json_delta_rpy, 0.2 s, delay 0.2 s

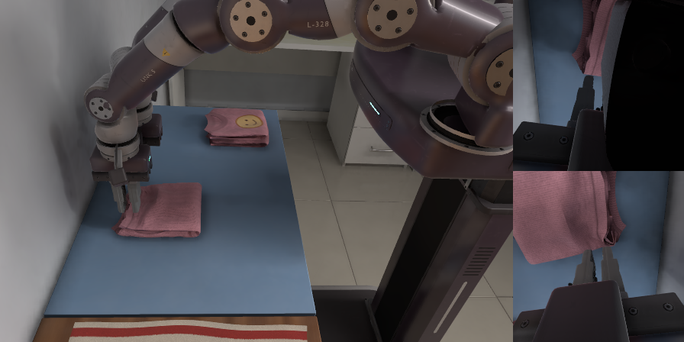R 581 -34 861, 1 0 -100, 100 1 1, 13. L 584 78 861, -1 0 -100, -100 -1 1, 15. Base. Camera 410 660 1391, -9 -79 -60, -100 5 7

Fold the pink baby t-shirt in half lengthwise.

{"right": {"position": {"x": 3.3, "y": 2.5, "z": -6.8}, "rotation": {"roll": 0.0, "pitch": 0.2, "yaw": 0.0}, "grip": 0.12}, "left": {"position": {"x": -9.2, "y": 10.0, "z": 10.5}, "rotation": {"roll": 0.0, "pitch": 0.0, "yaw": 1.3}}}
